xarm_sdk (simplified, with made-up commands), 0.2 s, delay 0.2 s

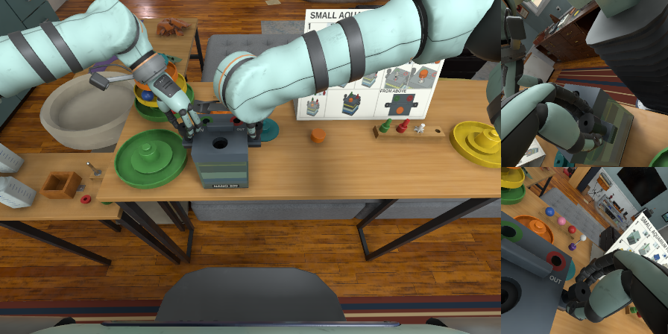R 437 -8 173, 0 0 -100, 96 -27 0, 28, tips 11 18 104, 20 58 105, 5 59 106. L 433 149 172, 0 0 -100, 48 88 0, 28, tips 12 -19 105, 20 -59 106, 5 -59 106. Base. Head 0 54. Camera 84 2 546, 55 0 -83, 0 -100 0
right.set_servo_cartesian([436.9, -8.1, 173.3, 180.0, -0.1, 74.4])
right.set_gripper_position(293)
right.move_thumb(11.4, 18.2, 104.2)
right.move_index(20.2, 57.8, 105.3)
right.move_middle(5.4, 59.4, 105.9)
left.set_servo_cartesian([432.9, 148.8, 172.3, 179.9, -0.2, 151.2])
left.set_gripper_position(291)
left.move_thumb(11.7, -19.2, 104.7)
left.move_index(20.0, -59.5, 106.0)
left.move_middle(5.3, -59.2, 105.6)
base.move(0.0, 0.0, 0.0)
head.move(0.1, 54.5)

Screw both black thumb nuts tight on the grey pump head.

right.set_servo_cartesian([436.5, -9.3, 172.8, 180.1, -0.3, 123.5])
right.set_gripper_position(376)
right.move_thumb(12.4, 15.2, 104.2)
right.move_index(20.2, 61.9, 105.2)
right.move_middle(5.4, 64.3, 104.8)
left.set_servo_cartesian([432.8, 149.4, 171.9, 179.4, 0.1, 200.8])
left.set_gripper_position(383)
left.move_thumb(12.7, -15.0, 104.6)
left.move_index(20.0, -63.0, 105.0)
left.move_middle(5.4, -63.6, 105.6)
head.move(-0.1, 54.4)
